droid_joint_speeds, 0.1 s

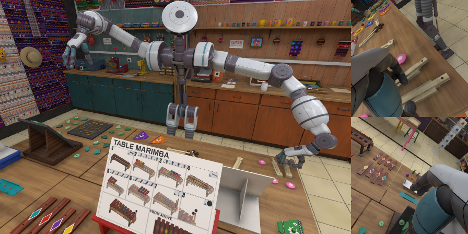R joints 9 117 14 118 98 -57 38, 558 -413 1378, 0 0 -100, 100 0 0, 119, tips 21 -14 152, 30 130 154, 6 130 155. L joints 49 84 -85 55 144 -78 -140, 311 810 824, -1 0 -100, 0 100 0, 22, tips 24 -28 133, 25 -88 135, 8 -54 92. Torso joints 560. Base. Camera 1330 492 1536, -84 -34 -43, -37 93 1

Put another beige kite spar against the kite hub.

[0.01, -0.01, 0.00, 0.00, 0.00, 0.00, 0.00, 0.00, 0.000, 0.000, 0.000, 0.000, 0.000, 0.000, 0.000, 0.000, 0.000, -0.04, -0.08, 0.01, -0.12, 0.02, -0.01, -0.06, 0.82, 0.000, 0.000, 0.000, 0.000, 0.000, 0.000, 0.000, 0.000, 0.000, 0.000, 0.000, 0.000, 0.00]
